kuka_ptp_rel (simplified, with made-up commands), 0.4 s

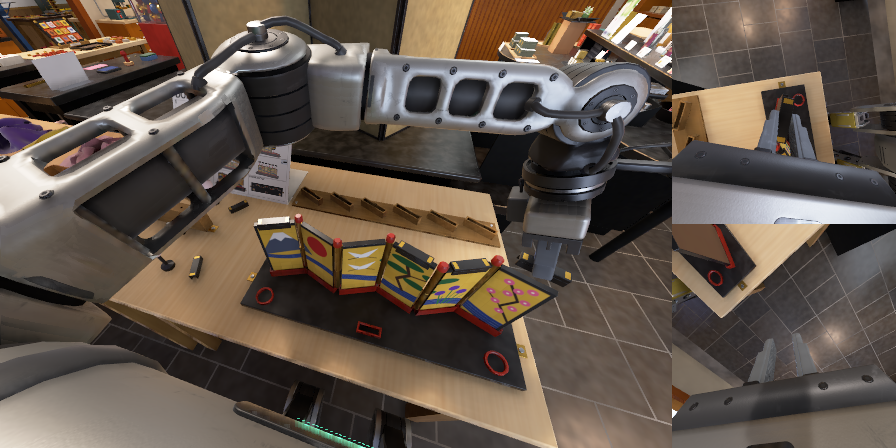R joints 132 78 -123 100 -80 97 -45, 390 -430 262, 0 0 -100, 91 -42 0, 24. L joints 98 -10 -92 74 -69 68 -31, 357 -211 236, -15 -38 -91, -93 38 0, 16. Torso joints 393. Base. Head 16 48. Camera 116 22 505, 64 18 -74, 28 -96 0

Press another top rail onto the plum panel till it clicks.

R: GRIP(24.9)
L: PTP_REL {A1 -0.85, A2 -0.05, A3 -0.72, A4 0.20, A5 -0.63, A6 -0.84, A7 -0.01}
L: GRIP(0.0)
